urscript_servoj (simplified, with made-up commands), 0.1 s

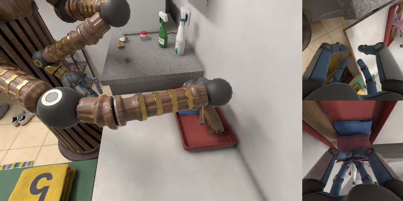R joints 14 81 -82 46 122 -80 -125, 838 65 933, -21 66 -72, -83 27 49, 6, tips 0 -14 176, 12 -4 174, -2 12 174, -13 2 174. L joints -17 100 -117 145 65 -108 34, 339 -52 883, 66 6 -75, 47 75 47, 54, tips 0 37 179, 37 0 178, 0 -37 179, -37 0 178. Torso joints 235. Base. Camera 834 -444 1419, -26 62 -74, 94 33 -5
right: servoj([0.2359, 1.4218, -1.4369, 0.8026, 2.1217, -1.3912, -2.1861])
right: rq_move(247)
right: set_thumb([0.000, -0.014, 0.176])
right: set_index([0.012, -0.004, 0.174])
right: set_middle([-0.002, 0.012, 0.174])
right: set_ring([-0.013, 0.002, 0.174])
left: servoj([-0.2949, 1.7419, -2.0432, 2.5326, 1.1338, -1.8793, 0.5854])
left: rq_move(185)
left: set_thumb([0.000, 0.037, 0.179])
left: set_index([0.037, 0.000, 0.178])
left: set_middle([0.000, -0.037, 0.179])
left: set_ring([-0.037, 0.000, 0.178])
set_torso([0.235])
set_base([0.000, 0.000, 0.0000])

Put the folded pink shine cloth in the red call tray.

right: servoj([0.2424, 1.4171, -1.4344, 0.8002, 2.1179, -1.3959, -2.1943])
right: rq_move(255)
right: set_thumb([0.000, -0.002, 0.168])
right: set_index([-0.006, 0.000, 0.162])
right: set_middle([0.000, -0.007, 0.162])
right: set_ring([0.007, 0.000, 0.162])
left: set_thumb([0.000, 0.037, 0.178])
left: set_index([0.037, 0.000, 0.179])
left: set_middle([0.000, -0.037, 0.178])
left: set_ring([-0.037, 0.000, 0.179])
set_base([0.000, 0.000, 0.0004])
